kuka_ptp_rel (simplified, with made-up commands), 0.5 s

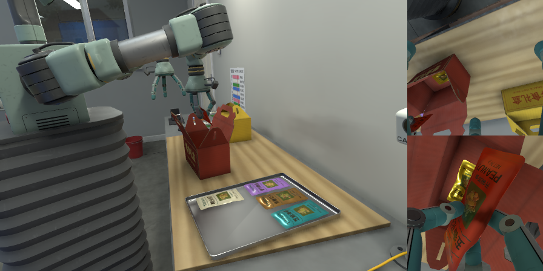R joints 104 29 -100 102 -110 102 61, 486 -112 242, 0 0 -100, -94 35 0, 7, tips 0 -23 145, 5 -1 147, -7 0 147. L joints 91 35 -69 100 -133 136 90, 488 163 303, -3 -8 -100, 27 96 -9, 142, tips 0 82 147, 71 -41 147, -71 -41 147. Torso joints 502. Base. Camera 38 -814 426, 52 80 -31, 82 -56 -9

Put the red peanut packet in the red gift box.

R: PTP_REL {A1 -12.35, A2 -2.28, A3 -3.73, A4 -2.94, A5 -7.90, A6 -9.73, A7 2.87}
R: GRIP(4.8)
L: PTP_REL {A1 -0.02, A2 0.08, A3 0.03, A4 0.08, A5 0.02, A6 0.00, A7 0.00}
